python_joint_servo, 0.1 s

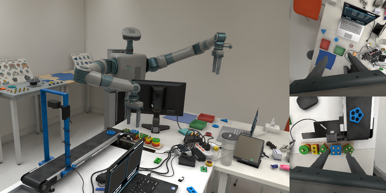R joints 93 47 -105 120 -96 77 -33, 515 -220 113, 1 1 -100, -96 -29 -1, 72. L joints 129 53 -109 79 -70 106 -98, 605 456 458, 0 0 -100, 84 -55 0, 84. Torso joints 669. Base. Camera 1809 -1033 732, -79 55 -26, 56 83 5
right.servo_j([1.615, 0.814, -1.839, 2.099, -1.674, 1.341, -0.572])
right.gripper.move(0.072)
left.servo_j([2.247, 0.928, -1.901, 1.387, -1.228, 1.854, -1.711])
left.gripper.move(0.084)
torso.move(0.669)
base.move(0.000, 0.000, 0.000)

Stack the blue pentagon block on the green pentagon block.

right.servo_j([1.650, 0.880, -1.828, 2.125, -1.634, 1.372, -0.428])
right.gripper.move(0.080)
left.servo_j([2.249, 0.926, -1.902, 1.385, -1.227, 1.855, -1.711])
torso.move(0.668)
